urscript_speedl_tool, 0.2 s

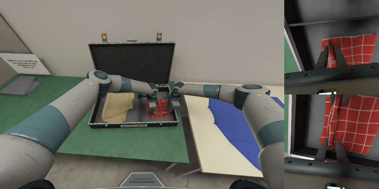R 214 767 483, -10 99 -6, -9 5 100, 28. L 74 764 471, 5 100 -4, -8 5 100, 24. Base. Head 0 49. Camera 808, 0 75 66, 100 0 0

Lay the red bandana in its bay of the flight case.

speedl(in_tool([0.003, -0.034, 0.003, 0.00, 0.00, 0.00]), a=5) # right
rq_move(194) # right
speedl(in_tool([-0.001, -0.038, 0.004, 0.00, 0.00, 0.00]), a=5) # left
rq_move(201) # left
set_base([0.000, 0.000, 0.00])
set_head([0.00, 0.00])
